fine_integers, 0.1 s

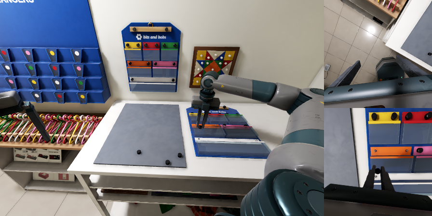R 458 -544 867, 0 1 -100, -72 -69 -1, 18. L 608 155 1018, 0 0 -100, 0 -100 0, 128. Base. Head -35 33. Camera 128 -53 1339, 69 -48 -55, -57 -82 0
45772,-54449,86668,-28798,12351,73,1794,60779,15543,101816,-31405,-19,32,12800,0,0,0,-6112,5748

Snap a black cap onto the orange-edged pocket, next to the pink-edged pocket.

43927,-62141,86574,-29636,10474,-1,30,60780,15562,101824,-31401,-21,52,12800,-7,0,-3,-6091,5763
